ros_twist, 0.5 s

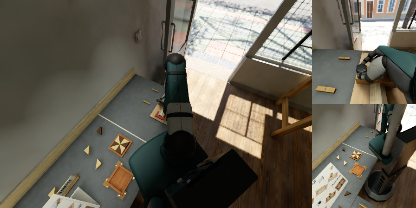R 487 -215 81, 64 20 -74, 29 -96 0, 16, tips 11 25 123, 17 67 126, 6 45 63. Base. Head -31 58. Camera -1 137 958, 46 -28 -84, -52 -86 0

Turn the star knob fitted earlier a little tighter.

twist: {linear: {x: 0.000, y: 0.000, z: 0.000}, angular: {x: 0.00, y: 0.00, z: 0.00}}
gripper: {position: 0.029}
thumb: {thumb_x: -0.015, thumb_y: -0.061, thumb_z: 0.010}
index: {index_x: -0.004, index_y: 0.067, index_z: 0.014}
middle: {middle_x: 0.000, middle_y: -0.002, middle_z: 0.010}
cmd_vel: {linear: {x: 0.000, y: 0.000}, angular: {z: 0.000}}
head: {pan: 0.00, tilt: 0.00}
